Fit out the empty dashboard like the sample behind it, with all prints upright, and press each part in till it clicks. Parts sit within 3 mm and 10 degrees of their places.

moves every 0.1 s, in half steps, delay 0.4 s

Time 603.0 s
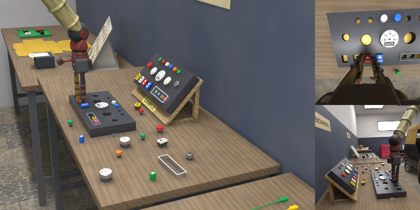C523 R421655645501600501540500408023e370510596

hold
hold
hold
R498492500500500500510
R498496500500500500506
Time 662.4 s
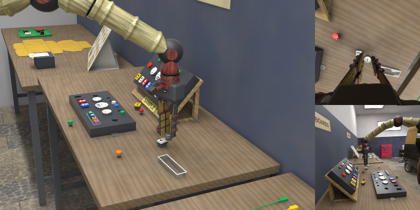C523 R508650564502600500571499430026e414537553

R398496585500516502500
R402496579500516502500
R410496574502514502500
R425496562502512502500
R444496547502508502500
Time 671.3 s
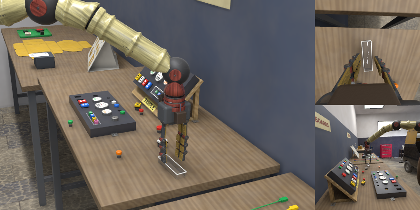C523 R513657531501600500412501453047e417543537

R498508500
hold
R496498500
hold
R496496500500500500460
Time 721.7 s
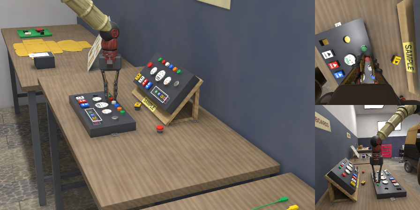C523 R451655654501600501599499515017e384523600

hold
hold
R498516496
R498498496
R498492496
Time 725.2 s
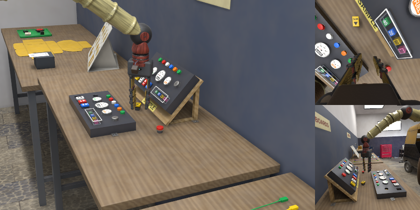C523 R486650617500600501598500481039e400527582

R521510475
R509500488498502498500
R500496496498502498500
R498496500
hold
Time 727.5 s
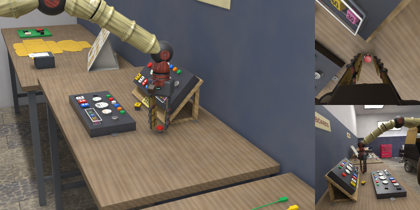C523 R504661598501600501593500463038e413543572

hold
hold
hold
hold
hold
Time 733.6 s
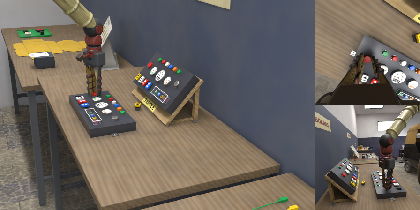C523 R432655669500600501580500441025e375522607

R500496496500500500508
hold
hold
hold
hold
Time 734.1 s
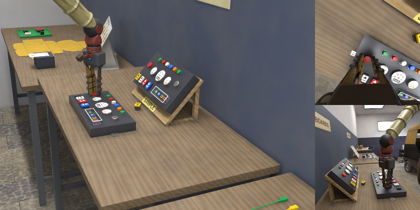C523 R432655669500600501580500441025e374521607

R500498498
hold
hold
hold
R498486496
R502474496500496500510
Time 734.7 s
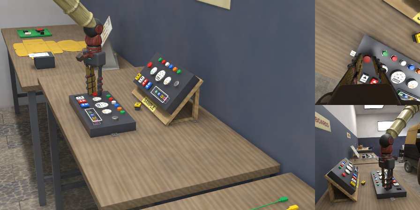C523 R432655669500600501580500441034e375521607

R512470495500484500500
R527478487500468500500
R549488480500438500500
R569494473500412500500
R582498472500398500500
R586498470500392500500
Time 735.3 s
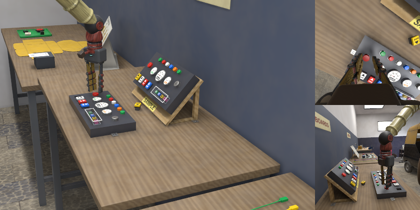C523 R434651668501600501585500447034e374519606

R584496468500390498500
R584494470502392498500
R582496470502392498500
R582498470500394498500
R571500474500406498500
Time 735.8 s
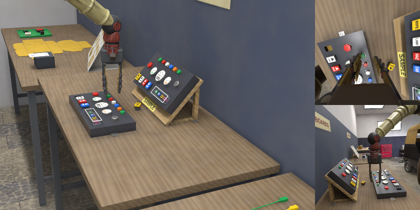C523 R454650662500600500595500530044e384525604

R559504479500422498500
R541512484500444498500
R522522491500466498500
R508518496500484498500
R500510498
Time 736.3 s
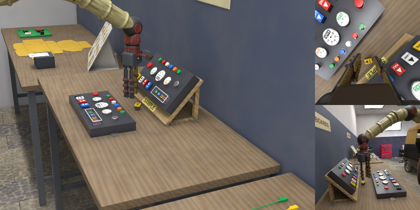C523 R475650655500600501533499594044e395535600

hold
hold
hold
hold
hold
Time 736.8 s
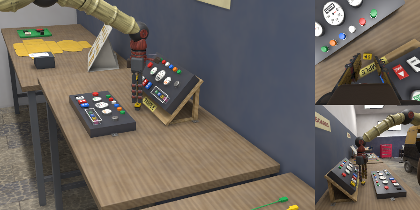C523 R480655653501600501511499599044e400541600

hold
hold
R496496500
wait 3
R496506498500508500500
R496514498500516500500
R496520498500514500500
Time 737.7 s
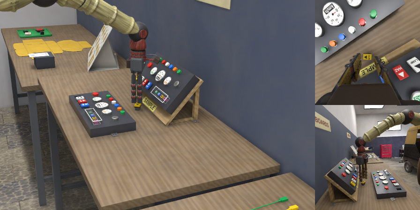C523 R480655654501600501511499599044e399541600

R498518498502506500484
R498512498
R498504498
hold
hold
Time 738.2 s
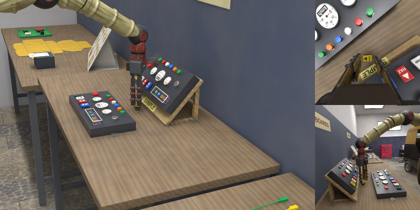C523 R480659654501600501520499598044e400543600

R498496498500500500461
hold
hold
hold
hold
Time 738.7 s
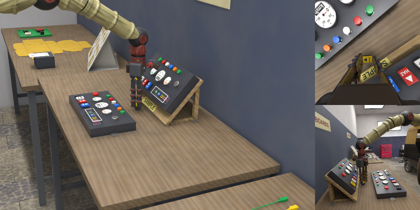C523 R480660654500600501520499598033e400544600

hold
hold
R496486500500504500500
R490470499500512500500
R476442503500536498500
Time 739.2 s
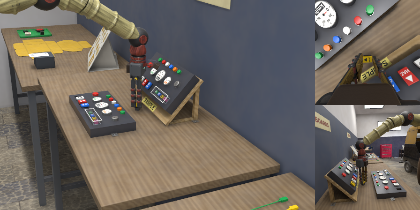C523 R480660653500600501520499598032e400544600

R460424504498562500500
R448432507498586500500
R439456509500600502500
R437482511500606502500
R439492511500608502500
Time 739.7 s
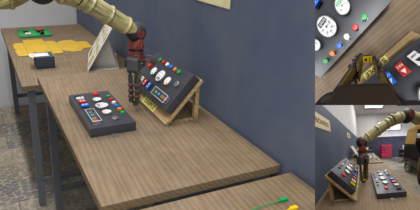C523 R477653654501600501538498593032e398538600

R439498509500610502500
R440496507500610502500
R437494509500610502500
R437496509500610500500
R438498507500608500500
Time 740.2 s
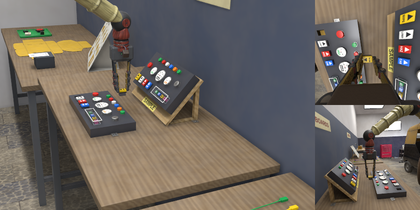C523 R461645657501600501597499524032e388525600

R438496507502608500500
R438496507502610502500
R439496509500610502500
R440496507500608502500
R439496509500608502500
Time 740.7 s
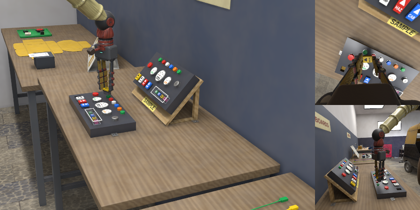C523 R445645659501600501572499431032e379518600

R440496507502610502500
R440498507500608500500
R442504507500604500500
R446512507500594502500
R458516504502576502500
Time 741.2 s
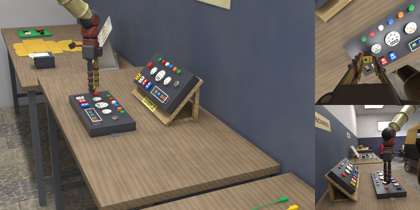C523 R428645662501600501480501402032e370512601

R472516503502556500500
R482510499500534500500
R490502497500516500500
hold
hold
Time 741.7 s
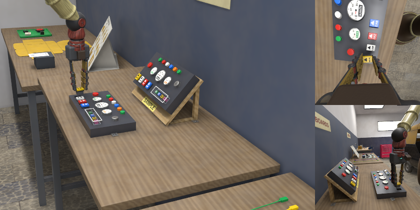C523 R415648664501600501414501449032e364510602

hold
R500496498500502500500
hold
R500500498
R500506496
R500508496
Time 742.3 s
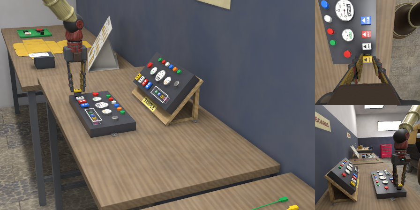C523 R413650665501600501409501459032e363510603

R500508498
R498510498
R498514496
R498518496
R498522496
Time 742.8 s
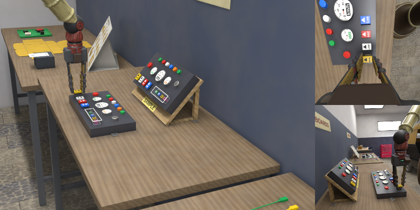C523 R413651665501600501408501460032e363511604

hold
R498504496
hold
hold
R498510498
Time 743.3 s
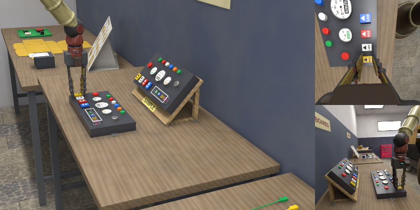C523 R413655665501600500408501460032e364513605

R498518498
R498524498
R498530496
R498532496
R498530498
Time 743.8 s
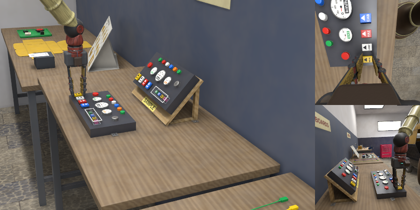C523 R413655665501600500408501460032e365513605

hold
hold
R498514498
R498498498
R498494498
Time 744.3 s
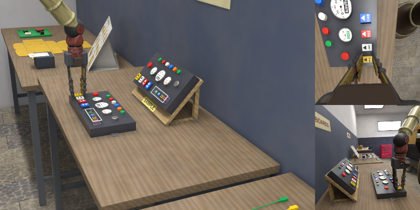C523 R413655665501600500408501460032e365515606

R498490498
hold
hold
hold
R498494498502500500510
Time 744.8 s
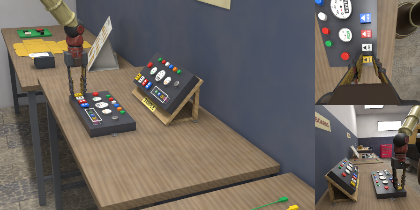C523 R413655665501600500408501460032e365514605

R498496498502500500506
hold
Re511504513
hold
hold
hold
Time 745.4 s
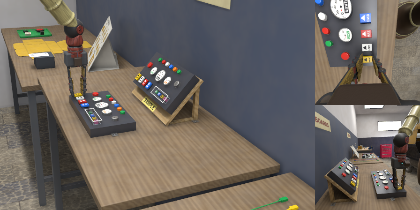C523 R413655665501600501408501460032e364513605

hold
hold
hold
hold
R502498496
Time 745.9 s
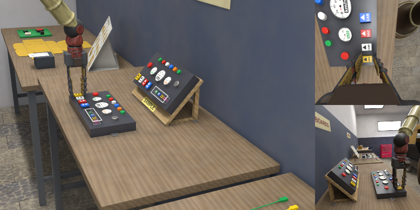C523 R413655665501600501408501460038e365513605

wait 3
R498488496
R500476494500496500500
R509450486500484500500
R521428475500466500540
R540408460500436500540
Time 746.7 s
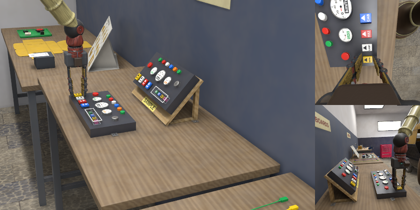C523 R413655665501600501408501460038e365513605

R555404443500410500540
R563402435500398500540
R565406433498396500540
R563416437498398500540
R559432441498402500540
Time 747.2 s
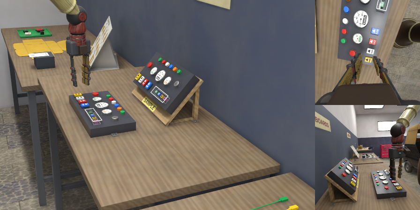C523 R419638658501600501428502431038e363505598

R549456450498418500540
R536478462498440498540
R521494477498464498540
R509496488500482500540
R502496494500492500540
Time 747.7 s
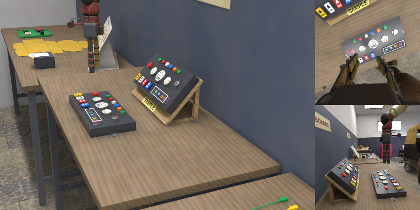C523 R436617642500600502512502401066e364496584

R500496496500498498535
hold
hold
hold
hold
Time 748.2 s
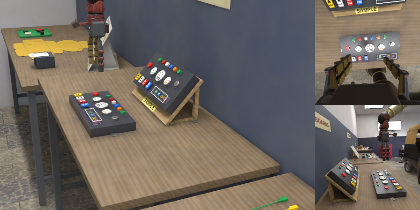C523 R440616638501600501536501407110e366496582

hold
hold
hold
hold
hold
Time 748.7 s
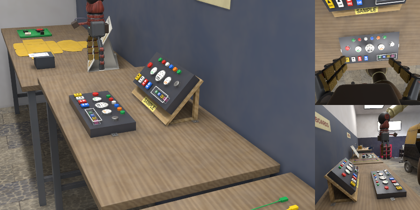C523 R440616638501600501536501407132e365496582

hold
hold
hold
hold
hold
